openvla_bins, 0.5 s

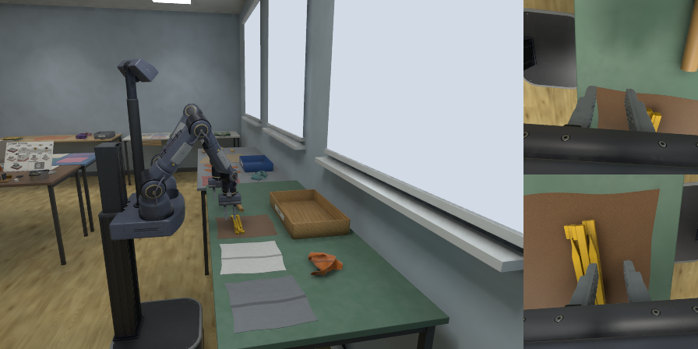R -160 217 1613, 1 97 25, -98 5 -17, 31. L -246 138 1818, 0 97 25, 98 -4 18, 35. Base. Camera 688, 0 -97 -25

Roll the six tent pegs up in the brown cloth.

103 136 78 128 126 129 81 128 128 128 128 128 128 81 128 128 128
